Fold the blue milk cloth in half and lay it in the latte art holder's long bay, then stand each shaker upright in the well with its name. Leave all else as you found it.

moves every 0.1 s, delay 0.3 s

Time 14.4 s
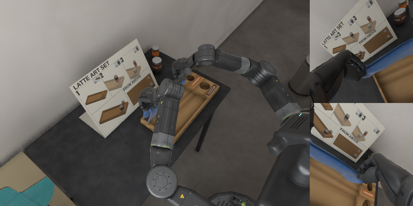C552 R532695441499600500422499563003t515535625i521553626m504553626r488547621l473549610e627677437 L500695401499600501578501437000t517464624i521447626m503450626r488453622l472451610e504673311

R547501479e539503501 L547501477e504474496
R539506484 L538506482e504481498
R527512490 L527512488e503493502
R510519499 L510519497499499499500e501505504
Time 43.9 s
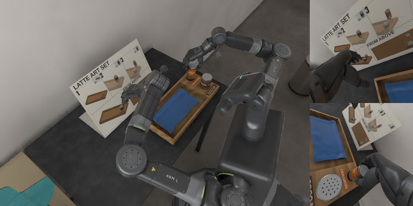C552 R549711478500600500400500492037t515521624i521573625m504573625r487568621l472570609e648678469 L479700413500600500590500456080t515501624i521406626m504406625r487405622l472404607e480666326

R500512499
R500512498
R500508498
hold
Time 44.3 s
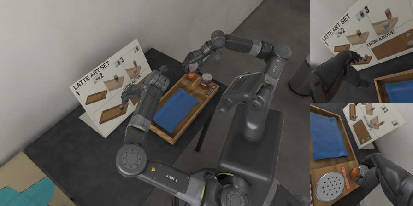C552 R549717478500600500400500492037t515521624i521573625m504573625r487568621l472570609e649679468 L479700413500600500590500456080t515501624i521406626m504406625r487405622l472404607e480667326

hold
Rt501512498i500492499m501496499
Rt500504500i500497500m500499500
Rt500499500i500501500m500501500r500501500l500501500
Rt500499500i500501500m500501500r500502500l500502500
Rt500498500i500502500m500502500r500503500l500503500
Rt500498500i500502500m500503500r500503500l500503500
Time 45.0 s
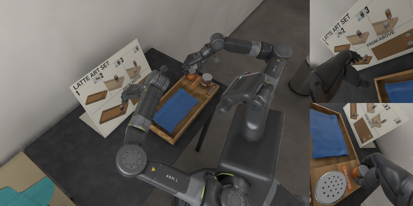C552 R549719478500600500400500492040t515520625i521574626m504574626r487569621l472570609e649678468 L479700413500600500590500456080t515501624i521406626m504406625r487405622l472404607e480667326

Rt500494500i500506500m500506500r500507500l500507500
Rt500492500i500507500m500507500r500512500l500512500
Rt500494500l500511500
Rl500506500
Rl500502500
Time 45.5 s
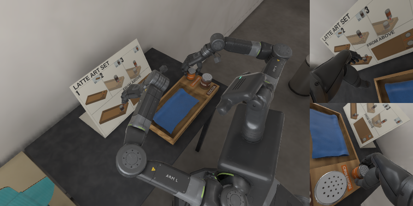C552 R549719478500600500400500492048t515516625i522579626m504579626r487574621l472576609e649678468 L479700413500600500590500456080t515501624i521406626m504406625r487405622l472404607e480667326

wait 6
R501497499
R501494499
R500488499
R500482498t500499500i499501500m500502500r500502500l500502500
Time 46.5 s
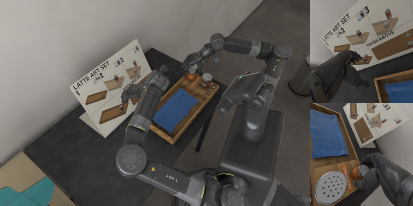C552 R549719478500600500400500492057t515511625i522583626m504582626r487583621l472585609e649678468 L479700413500600500590500456080t515501624i521406626m504406625r487405622l472404607e480667326

R502474497
R505467495t500497500i500503500m500503500r500503500l500503500
R508462493t500496500i500504500m500504500r500504500l501500500
R511459490t500497500i500503500m500502500r500502500l501502500
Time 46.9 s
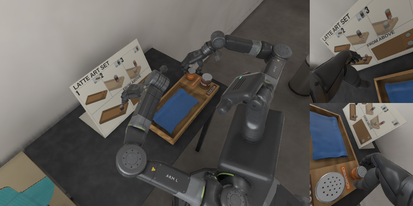C552 R550713478500600500400500492058t515511625i521583626m504583626r487584621l472586609e648679469 L479700413500600500590500456080t515501624i521406626m504406625r487405622l472404607e480667326

R515458487t500493500i500507500m500507500r500507500l500505498
R517461485l500506498
R512476489
R505491495
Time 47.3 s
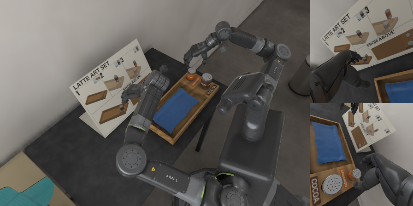C552 R553697475499600500400499492065t515507625i521587626m504587626r487587621l473589609e648679469 L479700413500600500590500456080t515501624i521406626m504406625r487405622l472404607e480667326

hold
hold
hold
hold
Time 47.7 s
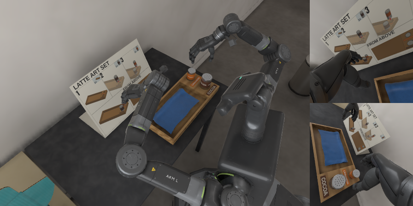C552 R558689472500600500400500492076t515502625i521592626m504592626r487593621l473594607e648679469 L479700413500600500590500456080t515501624i521406626m504406625r487405622l472404607e480667326

hold
hold
hold
hold
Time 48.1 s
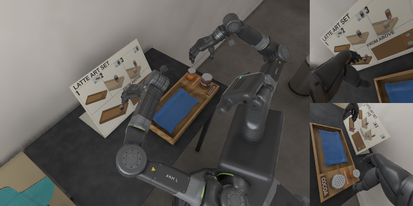C552 R557689472500600500400500492076t515502625i521592626m504592626r487593621l473594607e648679469 L479700413500600500590500456080t515501624i521406626m504406625r487405622l472404607e480667326

hold
hold
hold
hold
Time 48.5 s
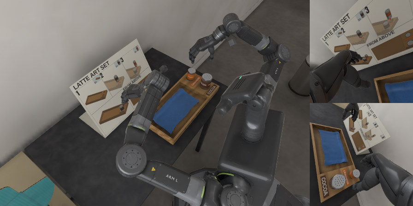C552 R557689472500600500400500492076t515502625i521592626m504592626r487593621l473594607e648679469 L479700413500600500590500456080t515501624i521406626m504406625r487405622l472404607e480667326

done
